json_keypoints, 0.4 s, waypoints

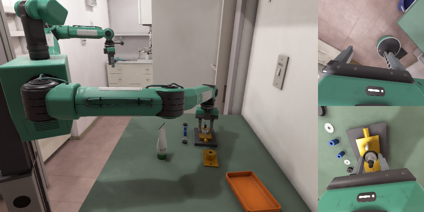R 763 -168 1055, 0 -1 -100, 86 -51 0, 44. L 418 525 1319, 0 0 -100, 0 -100 0, 110. Base. Camera 189 -931 1546, 35 86 -36, 92 -38 -1
{"right": {"points": [763.2, -167.0, 1175.2, 735.2, -152.2, 1055.1, 790.2, -184.6, 1055.3]}, "left": {"points": [418.4, 525.5, 1438.6, 418.4, 460.3, 1318.7, 418.3, 590.3, 1318.5]}, "base": [0.0, 0.0, 0.000]}

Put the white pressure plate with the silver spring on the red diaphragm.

{"right": {"points": [763.4, -166.4, 1175.5, 741.7, -155.5, 1055.5, 783.8, -180.3, 1055.5]}, "left": {"points": [418.2, 525.3, 1438.7, 418.4, 460.2, 1318.7, 418.2, 590.2, 1318.6]}}
